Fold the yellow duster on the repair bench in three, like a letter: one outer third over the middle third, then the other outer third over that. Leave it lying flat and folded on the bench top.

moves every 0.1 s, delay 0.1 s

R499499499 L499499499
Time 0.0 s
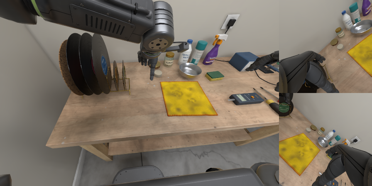C549 R600553313500600500489500599081t513490603i518589604m503590605r489590602l476588586e623530222 L510563336500600500511500401081t513510603i518411604m503410605r489410602l476412586e445499284

Lm500501500
Li498500500m500516499r500509501l500502501
Li497500500m500537488r500536496l502520506
Li496500500m501546468r502553473l505545497
Li497500500m502534464r502543457l506551473
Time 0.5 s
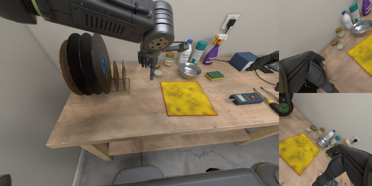C549 R600553314500600500489500599081t513490603i518589604m503590605r489590602l476588586e624530222 L510563336500600500511500401068t513510603i515411604m504449591r489448596l478436591e445499284

Lm501515474r502519463l503531461
Ll501509472
Lm500501494l500500487
Lr500499496l501499495
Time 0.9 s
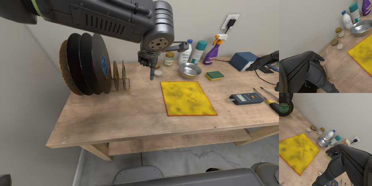C549 R600553314500600500489500599081t513490603i518589604m503590605r489590602l476588586e624530222 L510563336500600500511500401061t513511603i513411604m505464565r491467559l482468553e445499284

Rm500499500
Ri498500500m500484499r500491501l500498501 Lr500500498
Ri496500500m500463488r500464495l502480506 Lr500500499
Ri496500500m501454468r502447472l505455497
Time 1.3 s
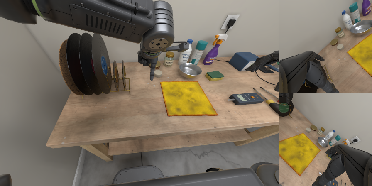C549 R600553314500600500489500599077t513490603i516589604m503570603r489575603l477581589e624530222 L510563336500600500511500401061t513511603i513411604m505464563r491467556l482467550e445499284

Ri497500500m502466464r502458456l506449473
Rm501485474r502482464l503469461
Rl502491469
Rm500499494l500500489
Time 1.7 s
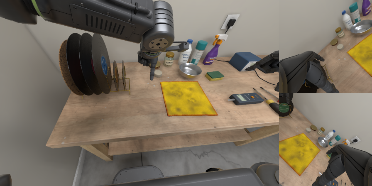C549 R600553314500600500489500599060t513489603i513589604m505537566r491533560l482532554e624530222 L510563336500600500511500401061t513511603i513411604m505464563r491466556l482467550e445499284

Rr500500496l500501496
R498504499t500506501i500495501 L502503496t500494501i500505501
R497512500500501501500t500511501i500489501 L508509493500501499500t500489501i500511501
R497522502500501502500t500512501i500488501 L515516489500501498500t500488501i500513501
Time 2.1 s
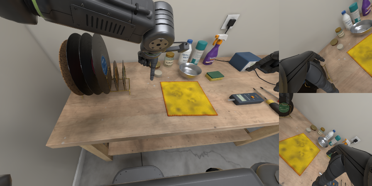C549 R600555314500600500489500599051t513495604i513583605m505536563r491534556l482533551e624531222 L511564335500600500511500401052t513505604i513417605m505464563r491466556l482467550e445500284

R496531504500501503500t500512500i500487500 L522522486501501497500t500488500i500513500
R496538505500502503500t500512500i500487500 L526527483501502496500t500488500i500513500e518511510
R495541505500502504500t500512500i500488500 L527529482500502496500t500488500i500512500e516519516
R495542505500502504500t500506500i500495500m500500499 L527531481500502495500t500494500i500505500m500500499e513528523
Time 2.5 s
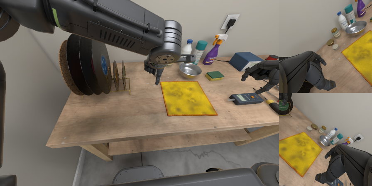C549 R599566315496600499491500600028t513510605i513566605m505536563r491533556l482533551e624532221 L519572331503600500509500400028t513490605i513434605m505464563r491466556l482467550e450503287

R494542505500502504500t501519497i502482497m500500498r500500498l501500498 L527532482500502495500t501481497i501518497m500500498r500500498l500500498e512535526
R494542505500502504500t500502500i500497500m501500500r500501500l501500500 L527532482500502495500t500498500i500503500m501500500r500499500l500501500e513540527
R495542504500502504500t500499500 L526533483501502496500t500501500r500500501e514544526
R495542504500502504500t499496501m500500501r500500501 L526533483501502496500t499504501i499494501m500500501r500500501l500500501e514547525
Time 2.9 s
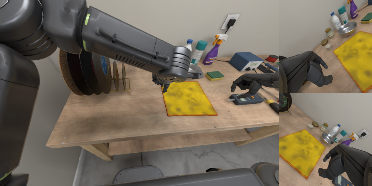C549 R597579317491600499493500600017t513518604i513559605m506536562r492534555l482533550e624532223 L528582326508600500507500400017t513482604i513441605m506464562r492466555l482468550e454514295

R496542503500502504500 L525534483501502496500e514550523
R496542503 L523536484500502495500e516547518
R496542503500502503500 L522537485500502495500e515548515
R496541502500502503500 L519538487500502495500e515544511
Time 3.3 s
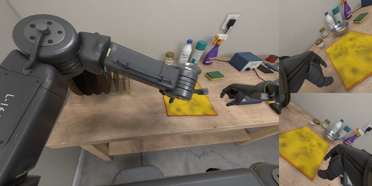C549 R596593319487599499495500600019t512517605i513561605m505536563r492534556l482533550e625534226 L536594321512599500505500400019t512483605i513439605m505464562r492466556l482467550e459529301

R497539502500502504500 L516537488e512542509
R498535501 L511534491501501496500e509540507
R498529500500501503500 L507529494501501497500e504538506
R498520499 L503521496e499532505
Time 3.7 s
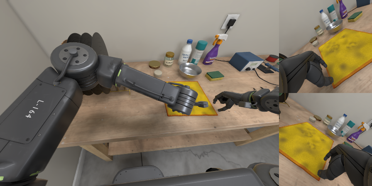C549 R595605320484599499497500600019t512517605i513561605m505536563r492534556l482533550e627536230 L541605319516599501504500400019t512483605i513439605m505464562r492466556l482467550e461542304

R498511499 Le498521503
L499505498
hold
hold
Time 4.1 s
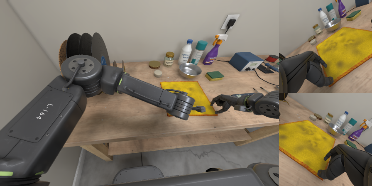C549 R595608320483598499497500600019t512517605i513561605m505536563r492534556l482533550e627537231 L541608318517599501503500400019t512483605i513439605m505464562r492466556l482467550e461547305

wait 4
R499498498
L499498498
hold
hold
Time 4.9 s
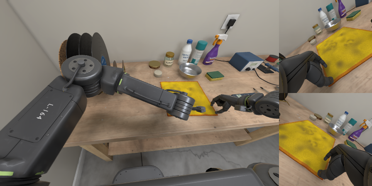C549 R595608320483598499497500600019t512517605i513561605m505536563r492534556l482533550e627537231 L541608318517599501503500400019t512483605i513439605m505464562r492466556l482467550e461547305

hold
R498500499 L499501499
R498506498 L499506499500500499500
R497512498501500500500 L499512499
R497516498 L499516499
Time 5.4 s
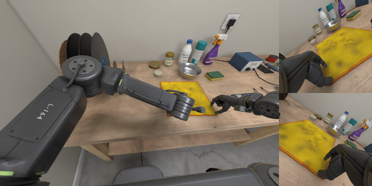C549 R595610319483598499497500600019t512517605i513561605m505536563r492534556l482533550e627537232 L541610318517598501503500400019t512483605i513439605m505464562r492466556l482467550e461548305

R498516498 L499516499e500516501
R499513498 L500513499e502513500
R499510499t500503500i499498500 L499510499t500497500i500502500
R499506500t500505499i500496499r500500499l500500499 L499506499t501493499i501506499r500500499
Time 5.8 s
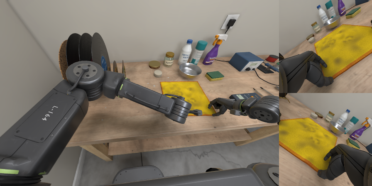C549 R594614319482598500497499600018t512518605i513561605m505536563r492534556l482533550e628539233 L541614318518598501503500400018t512482605i513439605m505464562r492466556l482467550e461552305

R499503501t502517496i502484496m500500498r500500498l500500498 L499504500t502480495i502518495m500500498r500500498l500500498
R500503502t503530489i504471489m500500497r500500497 L500503502t503468487i504531487m500500497r500500497
R500502502t505538480i507464480l500500498 L500502502t504463480i506535480l501500498e499505501
R499500502t504530482i504472482m500500497r500500498l501500498 L499501502t504470482m500500497r500500498l501499498e499506500
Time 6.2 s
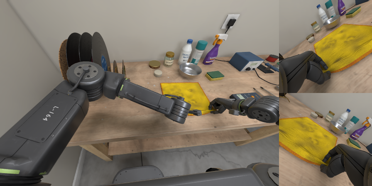C549 R594615320482598500497499600000t514533601i517547602m505536560r492534553l482533548e628539234 L542615319518598501503500400000t514467601i515453602m505464560r492466553l482467548e461553305

Ri503472482r500500498 Lt504470482i505528482r500500498
Rm500500497r500500498l500500498 Lm500500497r500500498l500500498
Rt504527485i505473484r500500498l500500498 L499501501t504473484i505527484r500500498l500500498
Rt503524488i504476487m500500497r500500498 Lt503476488i504524488m500500497r500500498
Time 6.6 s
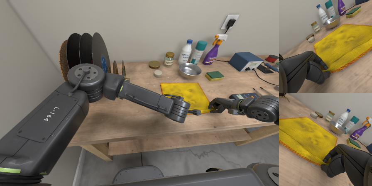C549 R594615321482598500497499600000t513534601i514547603m505536557r492533551l482533546e628540235 L542615319518598501503500400000t513466601i514452603m505464557r492466551l482466546e461554306

Rt504528485i505472484r500500498l500501498 Lt505471483i506529483r500500498l500500498
R500501500t504527486i505473485m500500498r500501498 Lt504471484m500500498r500499498
Rt506532480i507468479m500501498l500501498 Lt505467480i507532479m500499498l500499498
Rt506534478i507467477r500501499 Lt505466478i507532477r500499499
Rr500501499l500501499 L499502501t506465478i508533477r500499499
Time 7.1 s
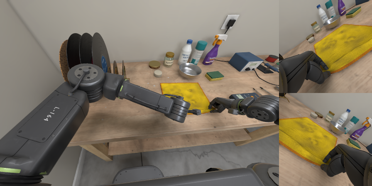C549 R594615321482598500497499600000t513534602i514547604m505537553r492535548l482535543e628540235 L542615320518598501503500400000t513467602i514453604m505463553r492465548l482465543e461554306

R500502500i508467476m500501499 Lm500499499
R499502501t506535477i508466476
R499500501r499501499 L499500501t506465477i508534476r499499499
R500497502 L499498502
R500493505498500500500 L499493505498500500500
R499488508495501500500 L499488509495500500500t506465477
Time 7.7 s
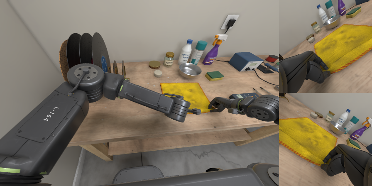C549 R594614321482598500497500600000t512534602i514548604m505538552r491536547l482535543e628540235 L541614320518598500503500400000t513466602i514452604m505462552r491464547l482465543e461554305

R499484512493500499500i508465475 L499483512493500500500
R498481515492500499500 L498481515492500500500t506465477i508535475
R498483513493500500500 L498484514493500499500
R498489509495500500500 L499490509495501499500
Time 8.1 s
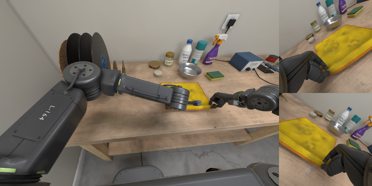C549 R594609325483598492497508600000t512534602i514548604m505538552r491536547l482535543e629542239 L541609324518598493503492400000t513466602i514452604m505462552r491464547l482465543e458552305

hold
hold
L499498499
hold
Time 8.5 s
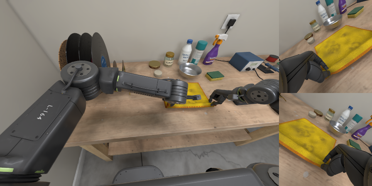C549 R594608326483598490497510599000t512534602i514548604m505538552r491536547l482535543e629543240 L541608325518598490502490401000t513466602i514452604m505462552r491464547l482465543e458552305

hold
R500494506496500500500 L499495507496500500500
R500490514492500500500 L499491515492500500500
R499489522488500500500 L498490523488500500500
R498493527486500500500 L498494527486500500500
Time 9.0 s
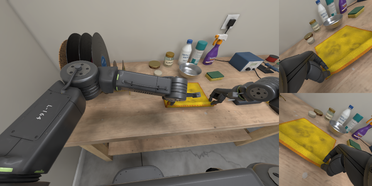C549 R594606329483597485498515599000t512534602i514548604m505538552r491536547l482535543e629546245 L541606328518597485502485401000t513466603i514452604m505462552r491464547l482465543e458552306

R498502528486500500500 L498502528486500500500t506465476
R498510527487500500500 L499510527488500499500
R498516521490500499500 L499516521491500499500e510512498
R498518516t506535478i508466476 L499518516494500500500t506465478i508535476
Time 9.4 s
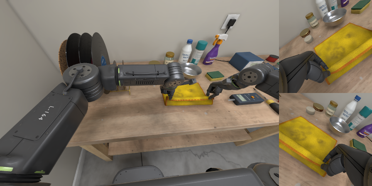C549 R594607337483594470497530595000t512534602i514547604m505538552r491536547l482535543e627556258 L541607336518594471502470405000t513466603i514452604m505462552r491464547l482465543e460555305

R498513509497500499500t504525487i505474486m500499502r500500501l500500501 L498513510496500500500t504475486i505526485m500500502r500500501l500500501
Rt502502498i501495498m500500504r500499503l501498504 Lt501498498i501505497m500501505r500501503l500501502
R499501501t500486501i499512501m500499508r501498507l501497505 L499501502t500514501i499488501m500503507r501503506l501502506
R499499501t500483501i498515501m500499505r500499504l501498505 Lt500517501i499485501m500501507r501502507l501501504
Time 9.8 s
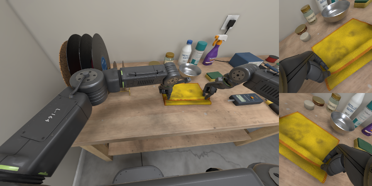C549 R594612341484593466498534594000t512532603i514548604m505538555r491535549l482534545e626559262 L541612339518592466502465406000t513468603i514452604m505463556r491465549l481466544e461558304

R499498501500500500500t500483501i498516501m500500502r500500502 Lt500518502i499485502
Rt500493501i499506501m500500502r500500502l500500502 L499498500t499508501i499494501m500499503l500500501
R499498500 L499498500t500501500i499500500l500500501
R499498501501500500500i500498500m500500503r500500502l500500501 L499498501502500500500t500498500i500502500l500500501
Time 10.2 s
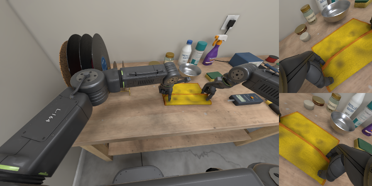C549 R594612341484593466498534594022t512516604i512563606m505537560r492534554l482533549e626559263 L541612340518592466502465406022t512485604i513437606m505463562r492467555l482467548e462558304

R499497505506500500500t500501500 L499498506506500500500l500500501
R499498512512500500500 L499498512512500500500l500500501
R499499520517500500500 L499499520517500500500
R499500528520500500500 L499500527520500500500
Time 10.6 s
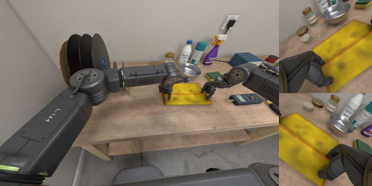C549 R594612344483595473498527596020t512517604i512562605m505537562r492534555l482533550e626559262 L541612343518595473502472404020t513483604i513438606m505463562r492467555l482467549e461557305

R498500533521500500500 L499500532521500500500e503508499
R498499535519500500500 L498499535520500500500e505513499
R499495536515500500500 L498495536514500500500e506516497
R499489536 L498489536509500500500
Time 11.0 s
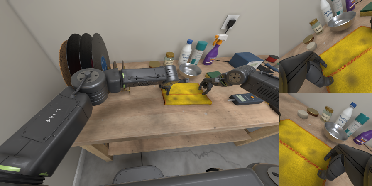C549 R593611355483598493497507600020t512517604i512562605m505537562r492534555l482533550e625561264 L540611354517598494502494400019t513483604i513438606m505463562r492467555l482467550e462559304

R499487536505500500500 L498488535
R498487534503500500500 L498488533503499500500
R498491524 L498492524
hold
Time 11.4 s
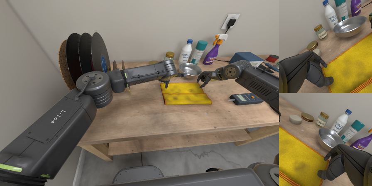C549 R593608367483598499497501600020t512517604i512562605m505537562r492534555l482533550e622565272 L540608365517598499503499400019t513483604i513438606m505463562r492467555l482467550e467560303

hold
hold
hold
hold
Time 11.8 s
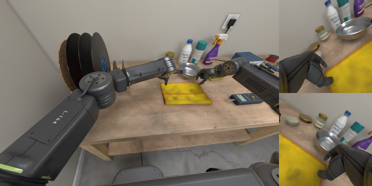C549 R593607369483599499497500600020t512517604i512562605m505537562r492534555l482533550e621566273 L540607368517598500503500400019t513483604i513438606m505463562r492467555l482467550e468560303

R499508501 L498508499
R499516503500499500500 L498515500501500499500
R500520502 L497519500
R500519501 L498518499
